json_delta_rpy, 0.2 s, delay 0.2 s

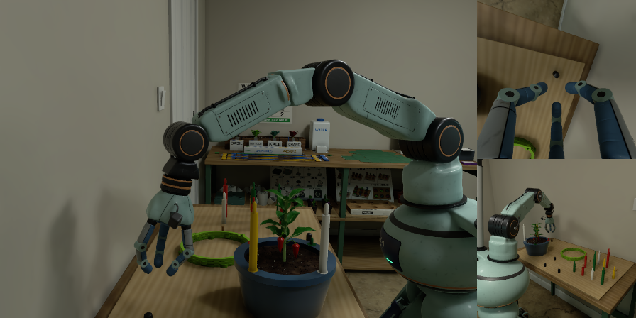R 627 336 898, 19 13 -97, 95 -27 15, 34, tips 0 -25 147, 22 12 146, -22 13 146. Base. Camera 458 1079 1257, 2 -98 -19, -100 -3 2

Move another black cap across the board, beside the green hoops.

{"arm": {"position": {"x": 2.3, "y": 0.5, "z": -20.4}}}
